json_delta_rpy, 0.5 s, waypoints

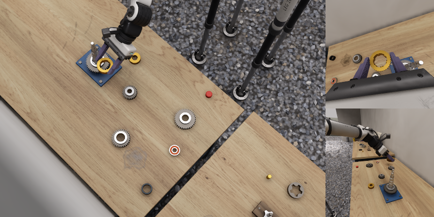R 808 -144 222, 72 -7 -69, -9 -100 0, 57. Base. Camera 1119 390 1528, -24 -20 -95, -69 72 2

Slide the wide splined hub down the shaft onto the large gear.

{"arm": {"position": {"x": -29.1, "y": -91.9, "z": 18.0}, "rotation": {"roll": 0.0, "pitch": 0.0, "yaw": -1.5}, "grip": 0.42}}
